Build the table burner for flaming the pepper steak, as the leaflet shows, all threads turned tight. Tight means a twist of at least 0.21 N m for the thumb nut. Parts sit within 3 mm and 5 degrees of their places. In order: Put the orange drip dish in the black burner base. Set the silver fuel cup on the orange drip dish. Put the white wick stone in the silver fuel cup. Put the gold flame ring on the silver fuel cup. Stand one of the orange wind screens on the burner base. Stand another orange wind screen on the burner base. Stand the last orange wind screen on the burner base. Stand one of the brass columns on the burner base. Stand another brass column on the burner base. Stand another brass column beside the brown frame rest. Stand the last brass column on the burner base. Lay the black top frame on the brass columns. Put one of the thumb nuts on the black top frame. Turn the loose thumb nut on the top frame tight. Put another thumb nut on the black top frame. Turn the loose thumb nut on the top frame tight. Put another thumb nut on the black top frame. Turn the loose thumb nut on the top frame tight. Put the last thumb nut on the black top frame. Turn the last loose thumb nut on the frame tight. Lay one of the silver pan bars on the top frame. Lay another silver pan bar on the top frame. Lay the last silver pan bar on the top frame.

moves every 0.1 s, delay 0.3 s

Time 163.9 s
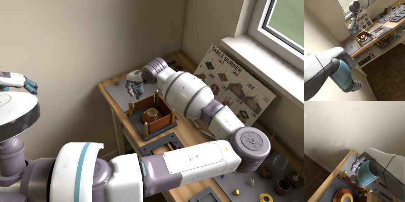C549 R483734466501600500445500583014t522542653i534577655m509576654e574685361 L364712439500600500412500452058t521481653i530403654m506403655e266735392

R512498501500520500500
R512498501500520500500
R512498500500520500500
R512498500500521499500
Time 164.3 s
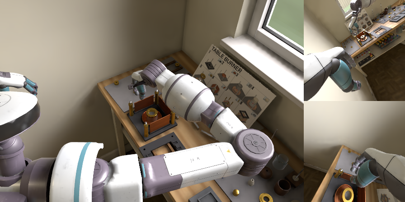C549 R488733466500600500470500595013t521541653i534575655m509575654e574683358 L364712438500600500412500452058t521481653i530403654m506403655e266734392

R512498500500521499500
R512498501500520500500
R512499501500520500500
R512499501500520500500
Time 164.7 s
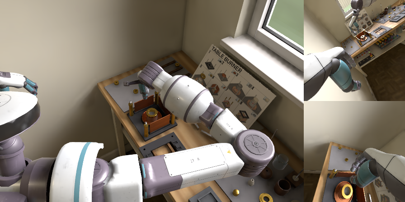C549 R493732467500600500499500600013t521541653i534575655m509575654e574683358 L364712439500600500412500452058t521481653i530403654m506403655e266734392

R512498501500520499500
R513498501499520499500e498498510
R512498500499520499500
R512498500500520499500
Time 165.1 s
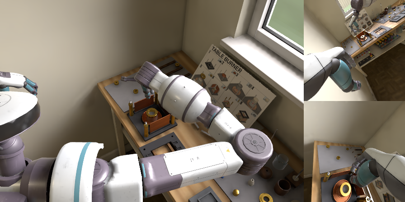C549 R498731467500600500527500596013t521541653i534575655m509575654e574684360 L364712439500600500412500452058t521481653i530403654m506403655e266734392

R510498500500517500500
R508499501500513500500
R505499501499508499500
R502500500
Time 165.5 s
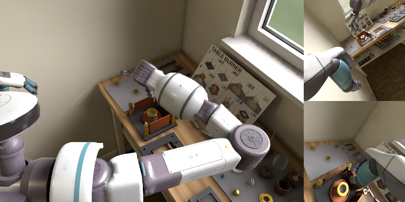C549 R503731467500600500551500586013t521541653i534575655m509575654e573684364 L364712439500600500412500452058t521481653i530403654m506403655e266734392

hold
R500500500500500500500
hold
hold
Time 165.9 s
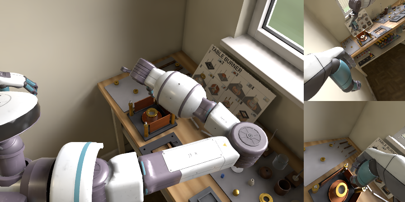C549 R504730467500600500557500582013t521541653i534575655m509575654e572684366 L364712439500600500412500452058t521481653i530403654m506403655e267734392

B497501499
B489505494
B476510488
B463515482
B452520477
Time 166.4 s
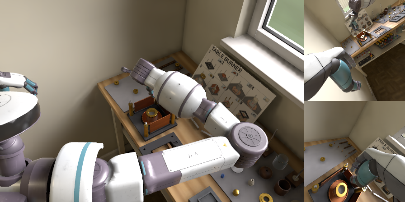C549 R504731466500600499558500582013t521541653i534575655m509575654e572684364 L364713438500600500412500452058t521481653i530403654m506403655e266734392

B445524473
B440526470
B438527469
B438527469
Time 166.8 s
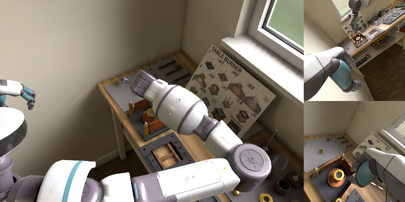C549 R506730442500600500563500578013t521541653i534575655m509575654e567684336 L364712422500600500410500457058t521481653i530403654m506403655e264734383

B442525471
B448522474
B457518479
B468513484
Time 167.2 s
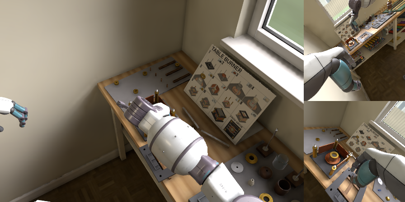C549 R505730408500600500569500572013t521541653i534575655m509575654e557684298 L362712401500600500406500465058t521481653i530403654m506403655e259734370

B482508491
hold
hold
hold
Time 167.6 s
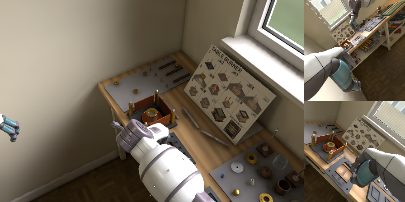C549 R503730389500600500572499569013t521541653i534575655m509575654e550684277 L360712388500600501405500470058t521481653i530403654m506403655e255734363

hold
hold
hold
hold
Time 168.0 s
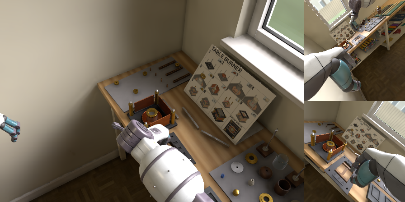C549 R503731391500600499572500569013t521541653i534575655m509575654e550684277 L360712390500600500405500470058t521481653i530403654m506403655e255735363

hold
R506510504
R512520506
R519532509
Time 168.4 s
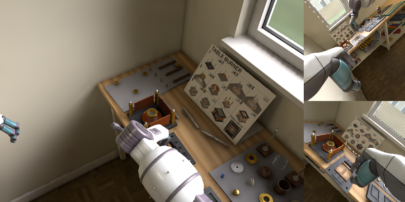C549 R503730390500600500572500569013t521541653i534575655m509575654e550684277 L360712389500600500405500470058t521481653i530403654m506403655e255734363

R523540512
R526545514
R525545513
R518537509
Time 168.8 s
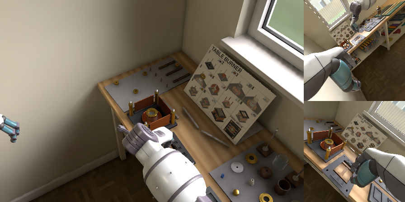C549 R509741393500600499572500569013t521541653i534575655m509575654e550687276 L360712389500600500405500470058t521481653i530403654m506403655e255734363

R509527505
R503514502e500500501
hold
hold
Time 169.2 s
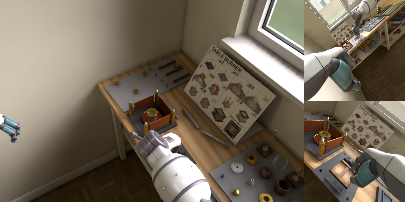C549 R517756397500600499572501569013t521541653i534575655m509575654e549691276 L360712389500600500405500470058t521481653i530403654m506403655e255734363

hold
hold
R500509499
R499519498500501500500
R499525498
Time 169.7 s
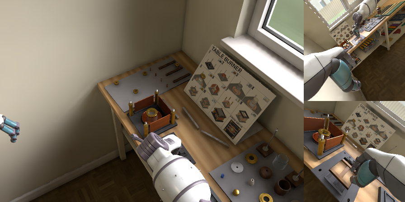C549 R517758397500600500572500569013t521541653i534575655m509575654e549690276 L360712389500600500405500470058t521481653i530403654m506403655e255735363

R500522499
R503513496
R504506492
R506500489
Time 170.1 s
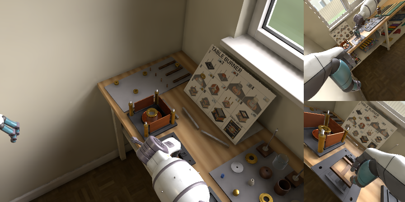C549 R517765397500600500573500568013t521541653i534575655m509575654e549692277 L360712389500600500405500470058t521481653i530403654m506403655e255735363

R505500489
R506501489
R506501489
R507501489
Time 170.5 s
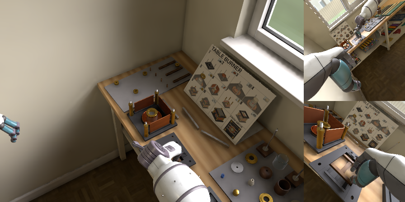C549 R518767394500600500573500568014t521541653i534575655m509575654e550692273 L360712389500600500405500470058t521481653i530403654m506403655e255735363

R506501490
R504501493m501500501
hold
hold
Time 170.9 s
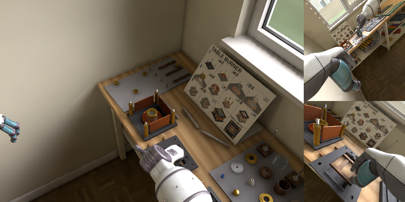C549 R521767390500600500573500568013t521541653i534575655m509575654e550690268 L360712389500600500405500470058t521481653i530403654m506403655e255735363

R500501500
hold
R499498501t499499500m499501500 L507501501
R498493503 L518502504500499500500
R498487505 L533504508500498500500
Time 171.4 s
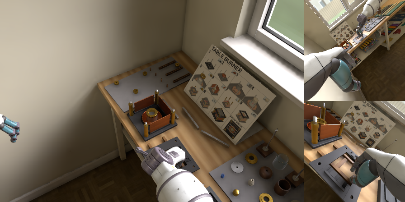C549 R521767388500600500573500568013t522541653i534575655m510575655e550690267 L360712389500600500405500470058t521481653i530403654m506403655e255735363

R499481505 L546506512500497499500
R500479501500501500500 L554508513500497499500
R502481495501503500500 L557508513500497499500e552509527
R505486487501507500500t500497500i500504500m500503500 L558508513500497499500
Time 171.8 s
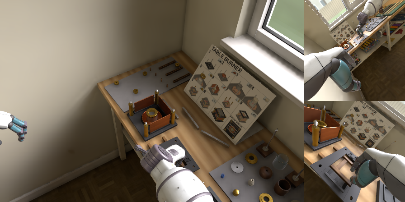C549 R521762390500600500573500568015t521540653i534575655m509576655e550689268 L371714392500600500405500467058t521481653i530403654m506403655e265736371

R509492477502511501500t500493500i500507500m500507500 L558508514500497499500
R511497471502515501500t500490500i500510500m500510500 L558508514500497499500
R512499468502517500500t500489500i500511500m500511500 L558508513500497498500
R512499468502517500500t500489500i500511500m500511500 L559508513501497498500
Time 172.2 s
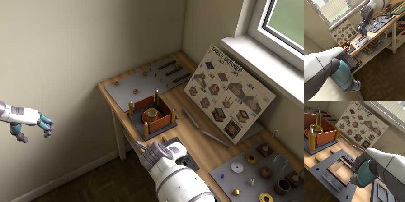C549 R522756385500600501579499562021t521537653i534578655m509579655e550687264 L394717398500600498407500464058t521481653i530403654m506403655e286738381

R512500469502516500500t500489500i500511500m500511500 L558508514501496499500
R510503475501513500500t500491500i500508500m500508500 L558508514501496499500
R507508483500508500500i500505500 L558508514500497498500
R503510492500504500500 L558509515500497498500
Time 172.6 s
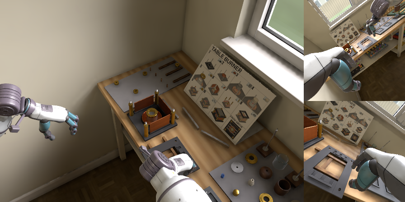C549 R527756373500600505591497542048t521524653i534592655m509593655e550683255 L417720403501600498409500459058t521481653i530403654m506403655e306738387

L557509515500497498500
R500502500 L558509514501496498500e540489507
L558508514501496499500e535480510
L558507514501496499500e537481507
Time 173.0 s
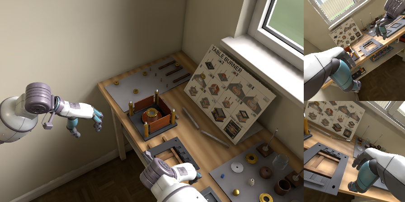C549 R529759368501600506594497534058t521519653i534597655m509597655e550683253 L440724409502600497410500456058t521481653i530403654m506403655e325737390

L558508514500497498500
L558509514500497498500
L558509515500497498500
L557509515501496498500
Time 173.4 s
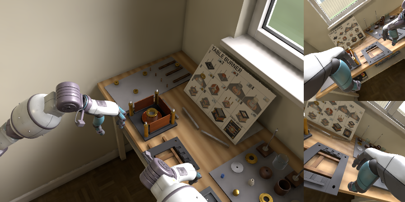C549 R529758368501600506594497535058t521519653i534597655m509597655e550682253 L463727414502600497413501451058t521481653i530403654m506403655e341730393

L557512514501497498500e540482498
L551522512501497498500e526473505
L542533511e513470508
L528546508501498498500e502477508
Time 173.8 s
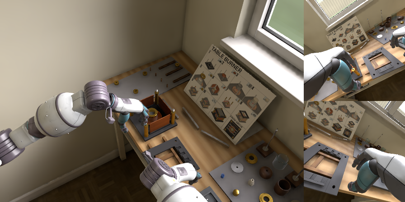C549 R529759368501600506594497535058t521519653i534597655m509597655e550683253 L486731419503600496415501447058t521481653i530403654m506403655e360725391

L514553505e495492505
L504551503e492508500
L500541501e494516496
L499525500
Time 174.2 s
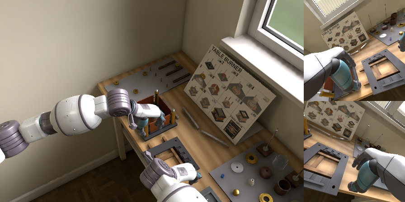C549 R529759368501600506594497535058t521519653i534597655m509597655e550683253 L499747423504600498416502445058t521481653i530403654m506403655e363715394

L499512500
hold
hold
hold
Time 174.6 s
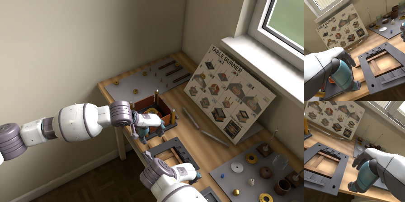C549 R529759368501600506594497535058t521519653i534597655m509597655e550682253 L499759423505600497416503445058t521481653i530403654m506403655e361720393

L500500500
Le498488506
Le496476511
L500499500e496468513
L500500500499500500500e497468511
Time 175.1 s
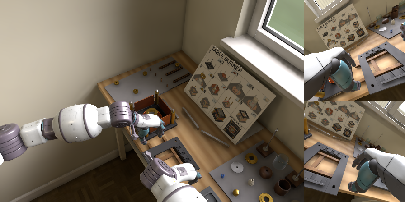C549 R529759368501600506594497535058t521519653i534597655m509597655e550683253 L499759423505600498416503445058t521481653i530403654m506403655e361719393

Le498468510
L500500500e498468508
Le499475506
hold
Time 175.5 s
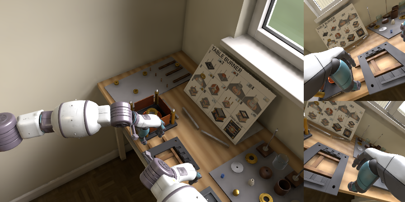C549 R529759368501600506594497535058t521519653i534597655m509597655e550683253 L499759423505600497416503445058t521481653i530403654m506403655e359706398

hold
hold
hold
hold
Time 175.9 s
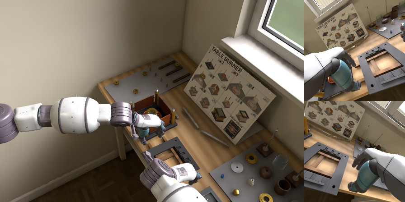C549 R529759368501600506594497535058t521519653i534597655m509597655e550683253 L499759423505600497416503445058t521481653i530403654m506403655e359700399

R498509503 L500509500
R496517506 L500518500500499500500
R496525507500500501500 L500526500
R497524506 L501524500
R498520503 L501519498
